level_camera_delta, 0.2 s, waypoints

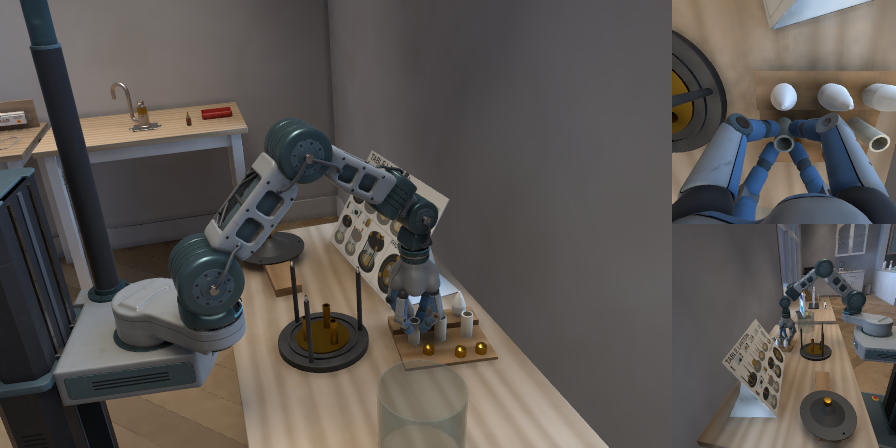R 133 725 1014, 0 100 0, 80 0 -60, 24, tips 0 -21 157, 22 0 157, 0 22 157, -22 0 157. Base. Camera 785, -2 43 90, 100 5 0

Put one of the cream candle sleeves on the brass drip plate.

R492396500500500500482t500508496i488500494m500486493r512500494 B500500500
